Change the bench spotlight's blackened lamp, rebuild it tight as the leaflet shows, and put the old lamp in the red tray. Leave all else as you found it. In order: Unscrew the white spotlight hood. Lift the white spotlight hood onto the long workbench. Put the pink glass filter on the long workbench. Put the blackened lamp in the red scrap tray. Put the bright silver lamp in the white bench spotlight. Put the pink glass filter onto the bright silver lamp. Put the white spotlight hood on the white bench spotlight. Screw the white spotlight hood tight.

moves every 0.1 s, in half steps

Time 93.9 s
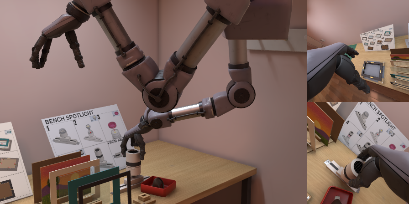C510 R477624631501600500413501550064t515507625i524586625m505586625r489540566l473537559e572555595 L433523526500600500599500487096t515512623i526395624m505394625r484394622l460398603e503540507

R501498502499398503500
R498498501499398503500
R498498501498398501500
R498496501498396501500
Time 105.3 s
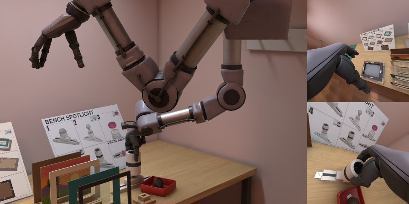C510 R476624631500600500466500594051t514514624i523580625m505579625r488543556l472540551e562556587 L433523526500600500599500487096t515512623i526395624m505394625r484394622l460398603e503540508

R502500499500526500500
R503500501499528498500
R503498501499526498500
R502498499500526500500
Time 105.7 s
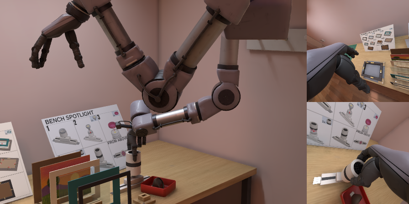C510 R476624631500600499485501599051t513514624i523580625m505579625r488543556l472540551e557556586 L433523526500600500599500487096t515512623i526395624m505394625r484394622l460398603e503540508

R504500498502528499500
R504498500501528497500t506532493
R503498501499526498500
R504500500499526498500
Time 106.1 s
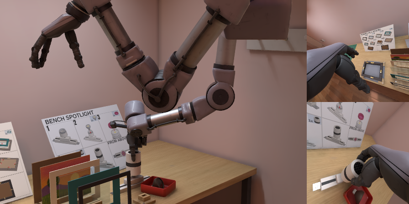C510 R476624631500600500503500600051t510514624i523579625m505579625r488543556l472540551e552556585 L433523526500600500599500487096t515512623i526395624m505394625r484394622l460398603e503540508

R504500498499520498500t510532492
R500500500500492500500
R502500499500486500500t513532492
hold
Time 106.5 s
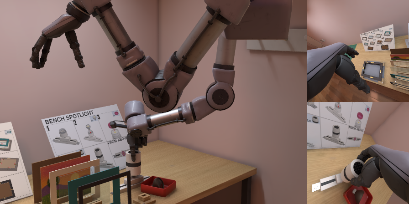C510 R476624631500600500502500600051t512513624i523579625m505579625r488543556l472540551e553556585 L433523526500600500599500487096t515512623i526395624m505394625r484394622l460398603e503540508

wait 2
R500500500500504500500t505517498i499491499m500491498
Rt499500500i500499500m500499500
Rt500499500i500501500m500501500
R500500500500500500500
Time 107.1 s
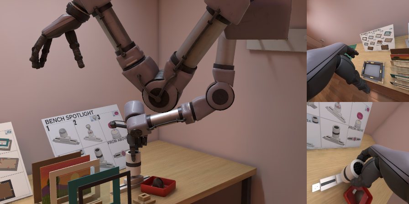C510 R476624631500600500503500600054t511511624i523580625m505580625r488543556l472540551e553556585 L433523526500600500599500487096t515512623i526395624m505394625r484394622l460398603e503540508

Rt501500500i500501500m500501500
R500494500500502500500t501500500i500501500m500501500
R500466500t501496500i500505500m500505500
R499438498501500502500t502496500i500504500m500504500r500499503l500499502
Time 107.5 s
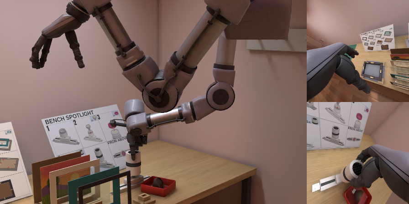C510 R476621631500600500503500600058t512510624i524582625m505582625r488543556l472540551e553556585 L433523526500600500599500487096t515512623i526395624m505394625r484394622l460398603e503540508

R506432495504488509500t502495500i501506500m500506500r500499505l500499504
R516436492510476515500t502494500i501507500m500507500r500499505l500499505
R530442488513472518500t501493500i501510500m500510500r500499505l500499505
R536448482513470518500t501494500i501507500m500507500r500499505l500499504
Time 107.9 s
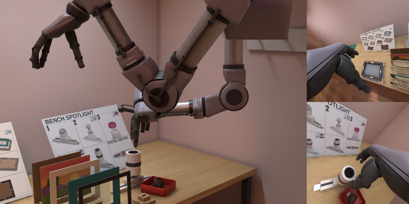C510 R479606630489599506490493599074t514503624i525592625m505591625r488541562l473539556e566556580 L433523526500600500599500487096t515512623i526395624m505394625r484394622l460398603e503540507

R544456476515470517500i500503500m500503500r500499504l500499503
R551462473516470519500l500499502
R557470470518470518500i500499500
R559478471520472517500
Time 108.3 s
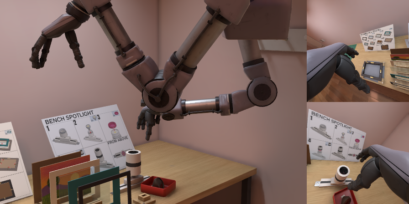C510 R489597625475596513470479593081t515499624i525595625m505594625r489540566l473537559e587550572 L433523526500600500599500487096t515512623i526395624m505394625r484394622l460398603e503540507

R557484470520474517500
R550488471517476516500
R531496481509484509500
hold
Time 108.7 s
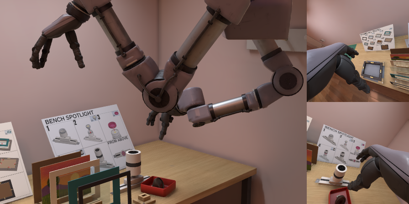C510 R499594620463591520458465584080t515499624i525594625m505594625r489540566l473537559e604542570 L433524526500600500599500487096t515512623i526395624m505394625r484394622l460398603e503540507

hold
hold
hold
hold
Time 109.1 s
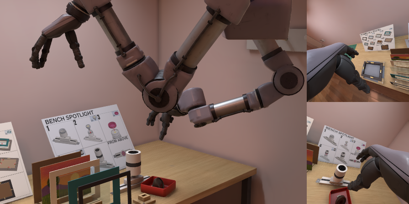C510 R499594619463591519458465584080t515499624i525594625m505594625r489540566l473537559e604542571 L433523526500600500599500487096t515512623i526395624m505394625r484394622l460398603e503540508

hold
hold
hold
hold
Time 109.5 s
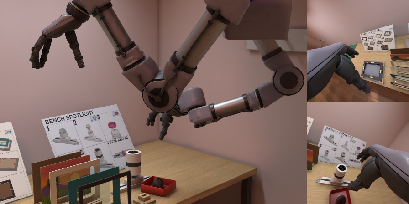C510 R499594619463591519458465584080t515499624i525594625m505594625r489540566l473537559e604542571 L433523526500600500599500487096t515512623i526395624m505394625r484394622l460398603e503540508

done
